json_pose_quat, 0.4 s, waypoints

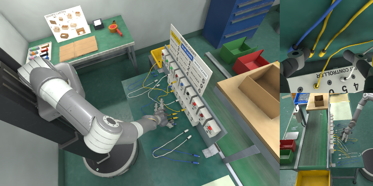R 572 -235 783, 65 17 -74, 1 97 24, 68, tips 0 -45 174, 30 122 159, 0 46 177, -30 125 157. Base. Camera 286 -576 1781, 17 53 -83, 87 -48 -13
{"arm": {"position": [0.572, -0.235, 0.783], "rotation": [0.344, 0.046, 0.931, 0.111], "gripper": 0.068, "thumb": [0.000, -0.045, 0.174], "index": [0.030, 0.122, 0.159], "middle": [0.000, 0.046, 0.177], "ring": [-0.030, 0.125, 0.157]}, "base": [0.000, 0.000, 0.000]}

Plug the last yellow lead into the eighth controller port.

{"arm": {"position": [0.559, -0.252, 0.780], "rotation": [0.342, 0.048, 0.932, 0.113], "gripper": 0.071, "thumb": [0.000, -0.050, 0.175], "index": [0.030, 0.126, 0.156], "ring": [-0.030, 0.126, 0.156]}}
